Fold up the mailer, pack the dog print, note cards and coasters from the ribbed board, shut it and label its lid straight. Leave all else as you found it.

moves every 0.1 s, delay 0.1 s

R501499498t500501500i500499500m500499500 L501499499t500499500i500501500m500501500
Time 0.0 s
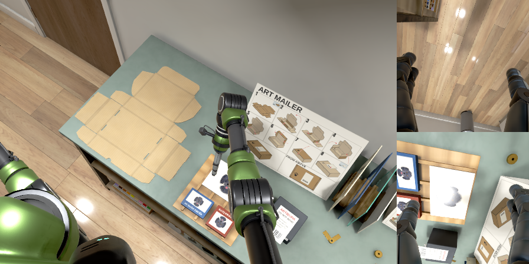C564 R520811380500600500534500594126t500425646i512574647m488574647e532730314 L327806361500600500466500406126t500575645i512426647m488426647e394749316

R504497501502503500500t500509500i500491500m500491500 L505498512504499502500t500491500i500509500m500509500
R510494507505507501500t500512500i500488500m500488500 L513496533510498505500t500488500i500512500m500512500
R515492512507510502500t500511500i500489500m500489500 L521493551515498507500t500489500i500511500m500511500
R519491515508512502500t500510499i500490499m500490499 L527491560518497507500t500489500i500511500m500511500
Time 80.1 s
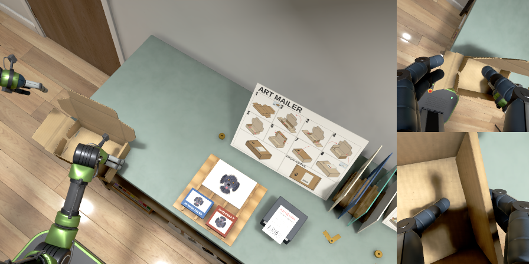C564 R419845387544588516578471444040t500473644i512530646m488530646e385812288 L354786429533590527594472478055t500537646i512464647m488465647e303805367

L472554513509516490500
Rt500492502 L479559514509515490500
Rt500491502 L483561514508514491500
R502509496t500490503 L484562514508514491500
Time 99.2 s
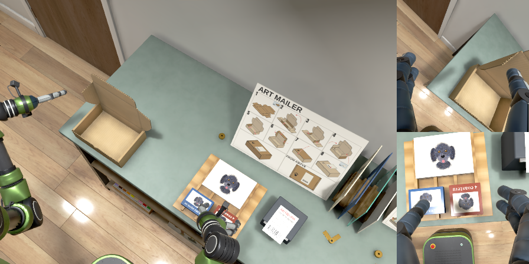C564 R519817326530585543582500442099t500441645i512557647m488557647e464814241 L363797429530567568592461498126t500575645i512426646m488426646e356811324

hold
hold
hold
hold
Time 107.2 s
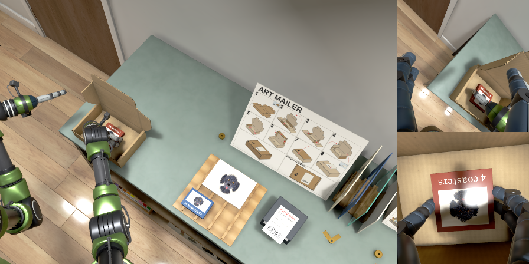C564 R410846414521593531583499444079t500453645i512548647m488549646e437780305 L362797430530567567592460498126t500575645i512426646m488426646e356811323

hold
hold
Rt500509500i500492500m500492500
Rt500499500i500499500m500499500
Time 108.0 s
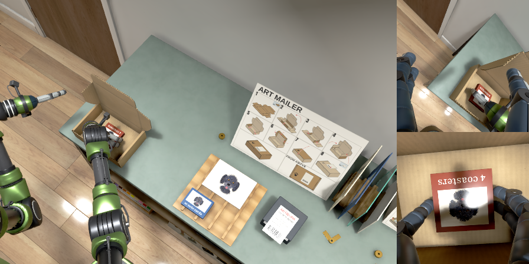C564 R410846415522593530583499444084t500450645i512551647m488550646e436779306 L362797430530567567592460498126t500575645i512426646m488426646e356811323

Rt500488500m500513501
Rt500492500m500515500
Rt500497500m500513499
Rm500510499
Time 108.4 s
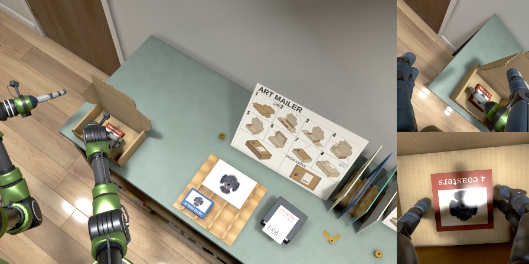C564 R410846415522593531583499444102t500440645i512558647m488560647e436779306 L362797429530567568592460498126t500575645i512426646m488426646e356811323

Rm500506499
hold
Rm500501500
Rm500499500
Rm500498500
Rm500497500
R501499498t500495500i500506500m500502500
R500488498t500494500i500507500m500504501
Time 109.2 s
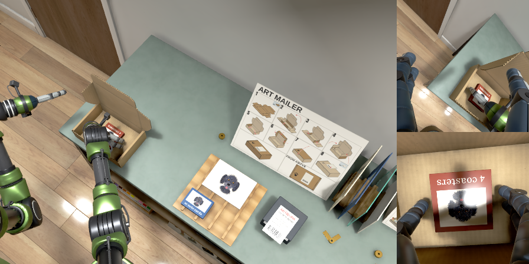C564 R410847414522593530583499444105t500440645i512558647m488565646e436779305 L362797430530567567592460498126t500575645i512426646m488426646e356811323

R500475498i500506500
R500458498m500500501
R501448498m500497500
R503442496
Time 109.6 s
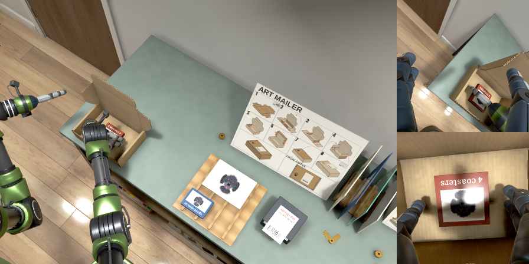C564 R410841414521593531583500444116t500434645i512565647m488569647e437781304 L362797430530567567592460498126t500575645i512426646m488426646e356811323

R508442493m500498500
R521453483501500499500
R535468472502500499500
R546483462502500498500
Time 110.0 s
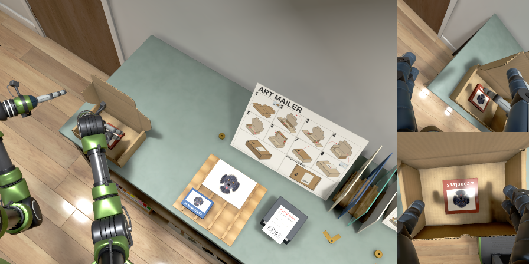C564 R412823413521593531583500444115t500434645i512565647m488566647e438783302 L362797430530567567592460498126t500575645i512426646m488426646e356811323

R551492457502501498500
R553496456502501498500
R553499455502501498500
R553499456502500498500
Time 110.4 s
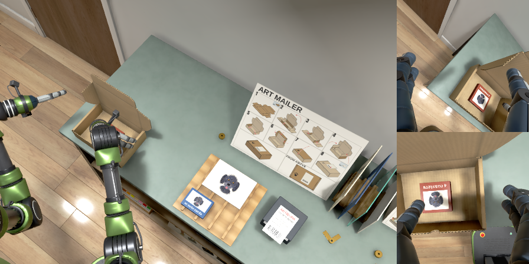C564 R428818401523591534583500444115t500434645i512565647m488566647e446795291 L362797429530567567592460498126t500575645i512426646m488426646e356811323

R554499455502500498500
R554499456502501498500
R554499455502501498500
R554499456502501498500
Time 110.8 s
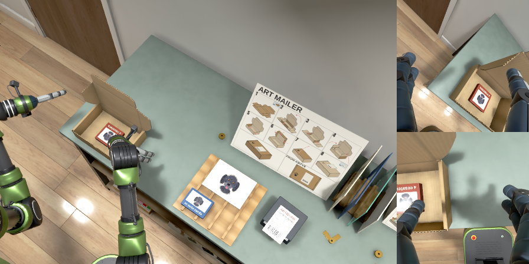C564 R445818387524590537583501444115t500434645i512565647m488566647e453804278 L362797430530567567592460498126t500575645i512426646m488426646e356811324

R554499456502500498500
R554499456502500498500
R554499456502500497500
R553499456502501498500
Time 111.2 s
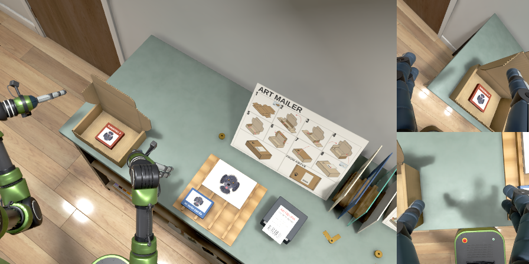C564 R463817373526588539583501444115t500434645i512565647m488566647e459810265 L362797430530567567592460498126t500575645i512426646m488426646e356811324

R553499456502501498500
R553499456502501498500
R553499456502501498500
R553499456502501498500
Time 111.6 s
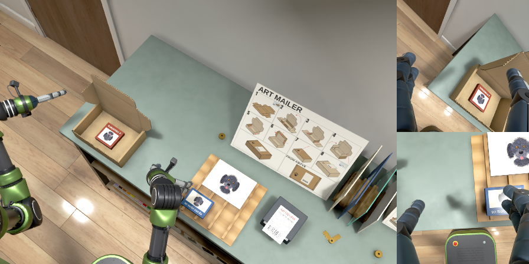C564 R480817359528587541582501443115t500434645i512565647m488566647e462813254 L362797430530567567592460498126t500575645i512426646m488426646e356811324

R551499458502501498500
R537499469
hold
R507499493500500499500
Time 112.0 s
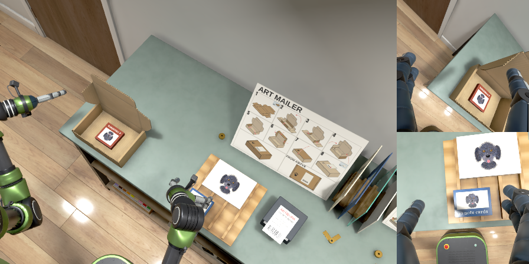C564 R496817346529585543582501443115t500434645i512565647m488566647e462814245 L362797429530567567592460498126t500575645i512426646m488426646e356811324

hold
hold
hold
R501517499497500502500
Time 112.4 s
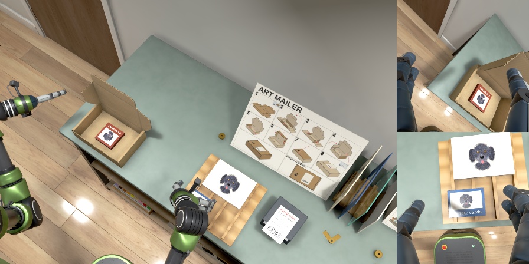C564 R498817345530585543582500443115t500434645i512565647m488566647e462814245 L362797430530567567592460498126t500575645i512426646m488426646e356811324

R501535499495500504500
R501549499493500505500
R500552499493500505500
R500547499493500505500
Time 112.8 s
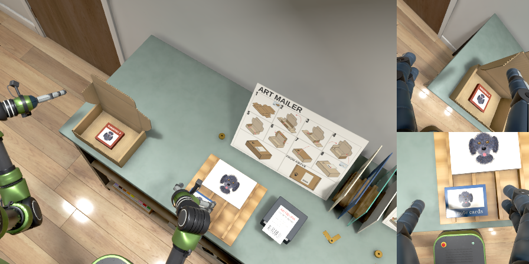C564 R498828345527588538582500443115t500434645i512565647m488566647e462814243 L362797430530567567592460498126t500575645i512426646m488426646e356811324

R500540499494501504500
R500532499495500503500
R501526499496500503500
R500517499
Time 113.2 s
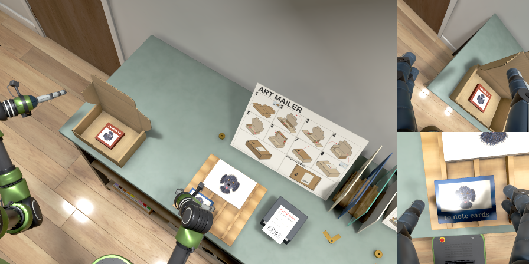C564 R498840345523592533582500443115t500434645i512565647m488566647e462814243 L362797430530567567592460498126t500575645i512426646m488426646e356811324

hold
R500503499
hold
hold
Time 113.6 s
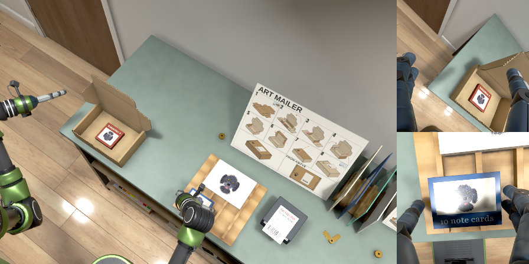C564 R498844345521593531582500443115t500434645i512565647m488566647e462814244 L362797430530567567592460498126t500575645i512426646m488426646e356811324

hold
Rt500506500i500496500m500495500
hold
Ri500496500m500495500
Rt500505500i500496500m500495500
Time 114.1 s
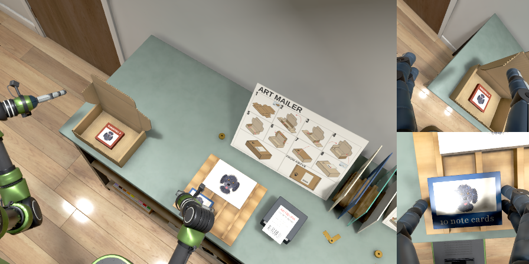C564 R498844345521593531582500443106t500439645i512562647m488561647e462814244 L362797430530567567592460498126t500575645i512426646m488426646e356811324

Rt500505500i500496500m500495500
Rt500505500i500496500m500495500
Rt500505500i500496500m500495500
Rt500501500i500496500m500500501
Rt500507501m500495501
Rt500514501i500492501m500490501
Rt500520500i500487501m500485500
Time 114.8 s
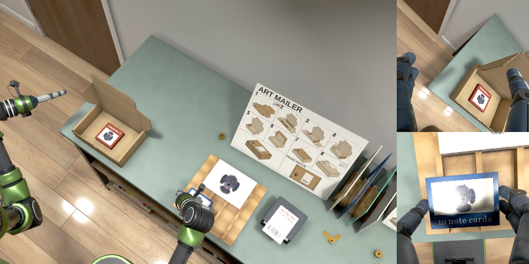C564 R498844345521593531582500443096t500444645i512557647m488557647e462814244 L362797430530567567592460498126t500575645i512426646m488426646e356811324

Ri500486501
Rt500519500i500485501m500484501
Rt500518500m500483501
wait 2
R500488499
R500476499
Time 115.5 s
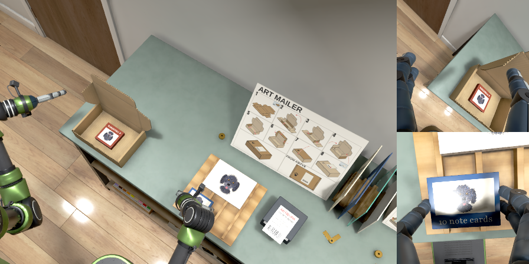C564 R498844345521593531582500443094t500446645i512557647m488557646e462814244 L362797430530567567592460498126t500575645i512426646m488426646e356811324

R500462499
R497456501
R483461512498500501500
R468471525497500502500
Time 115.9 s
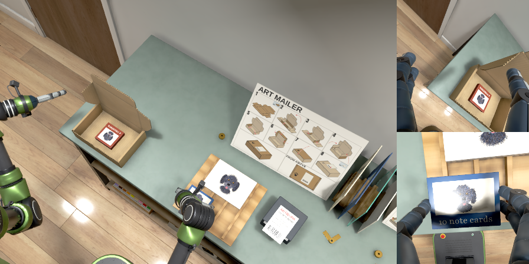C564 R498835345521593531582500443094t500446645i512557647m488557646e463814246 L362797430530567567592460498126t500575645i512426646m488426646e356811324

R455484535497500502500
R449494540497500502500
R446499542498500502500
R445499542498499502500
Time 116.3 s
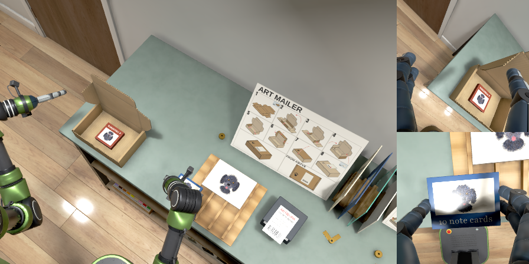C564 R486828355520594528582500443094t500446645i512557647m488557646e464812255 L362797430530567567592460498126t500575645i512426646m488426646e356811324

R445497542499499502500
R446494542499499502500
R446492542
R446491542
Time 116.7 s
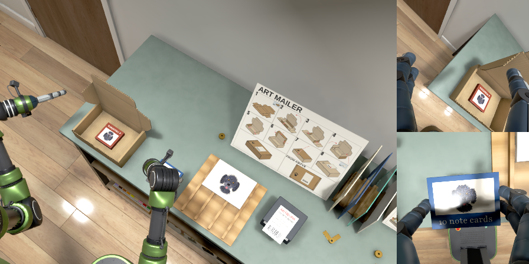C564 R468828369518595525582499443094t500446645i512557647m488557646e462809266 L362797430530567567592460498126t500575645i512426646m488426646e356811324

R445490541
R446490540
R446490540
R445491540502499500500
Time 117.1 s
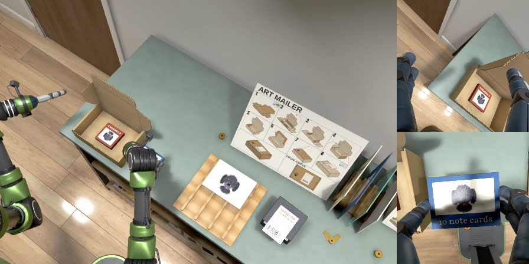C564 R451825383518595525582499443094t500446645i512557647m488557646e456804279 L362797430530567567592460498126t500575645i512426646m488426646e356811324

R445493541
R445495541503499499500
R445499541503499498500
R445502541504500498500
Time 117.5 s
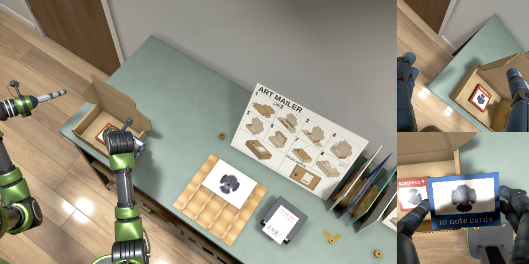C564 R430823398518595526583499444094t500446645i512557647m488557646e447793293 L362797430530567567592460498126t500575645i512426646m488426646e356811323

R446506541504500498500
R449509538505499498500
R464507526
R481504513
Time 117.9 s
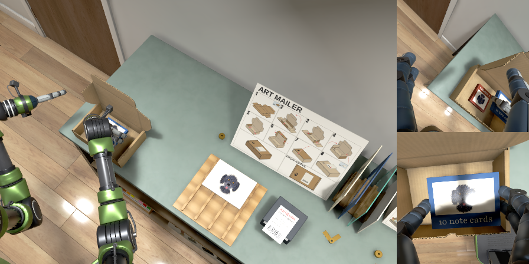C564 R413825412521593529583499444094t500446645i512557647m488557646e438782303 L362797430530567567592460498126t500575645i512426646m488426646e356811323

R494501504
hold
hold
hold
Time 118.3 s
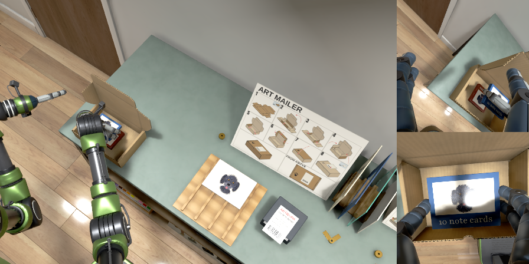C564 R410826414521593531583500444094t500446645i512557647m488557646e437781304 L362797429530567567592460498126t500575645i512426646m488426646e356811323

R501514498
R502528498
R502538497500501500500
R502538498
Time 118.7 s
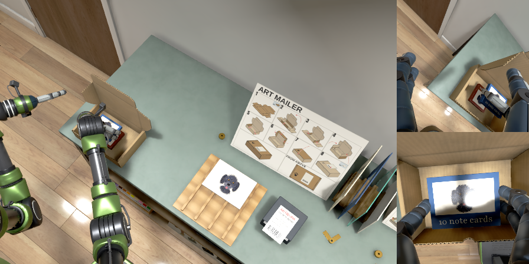C564 R410830414521593531583500445094t500446645i512557647m488557646e437781304 L362797430530567567592460498126t500575645i512426646m488426646e356811323

R501531498
R500523498
R500513498
hold
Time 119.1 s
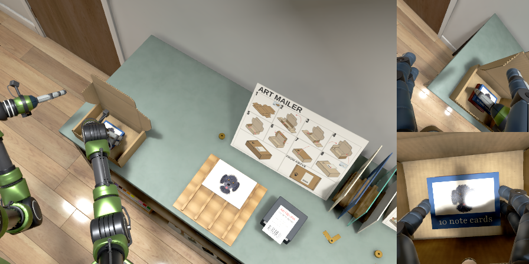C564 R410841414521593531583500444094t500446645i512557647m488557646e437781304 L362797430530567567592460498126t500575645i512426646m488426646e356811323

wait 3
Rt500513500i500488501m500488501
Rt500504500i500496500m500496500
Rt500499500i500501500m500501500
Rt500498500i500502500m500502500
Rt500497500i500503500m500503500
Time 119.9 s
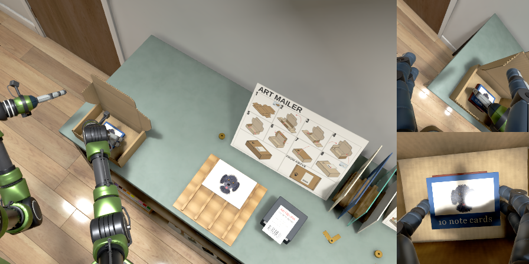C564 R410843414521593531583500444096t500445645i512558646m488558646e437781304 L362797430530567567592460498126t500575645i512426646m488426646e356811323

Rt500497500i500504500m500504500
Rt500488500i500509500m500509500
Rt500490500i500506500m500506500
Rt500493500i500503500m500503500
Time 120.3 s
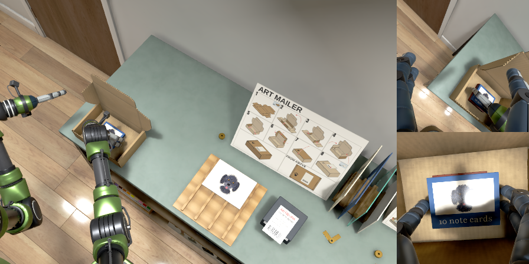C564 R410843414521593531583500444107t500439645i512563647m488563646e437781304 L362797430530567567592460498126t500575645i512426646m488426646e356811323

Rt500499500
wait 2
R500486499 L511488497506503504500
R500471499 L521478495512505509500
R500455499 L529470495517507513500
